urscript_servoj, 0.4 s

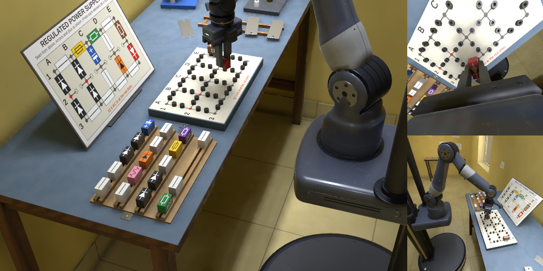R joints 25 33 90 0 57 4, 457 -185 104, 0 0 -100, -49 -87 0, 19. Torso joints 520. Base. Camera 6 1090 909, 30 -72 -62, -94 -35 -4
servoj([0.4363, 0.5792, 1.5765, -0.0011, 0.9891, 0.0727])
rq_move(212)
set_torso([0.520])
set_base([0.000, 0.000, 0.0000])

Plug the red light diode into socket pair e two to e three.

servoj([0.6186, 0.7143, 1.3467, -0.0038, 1.0836, -0.4075])
rq_move(233)
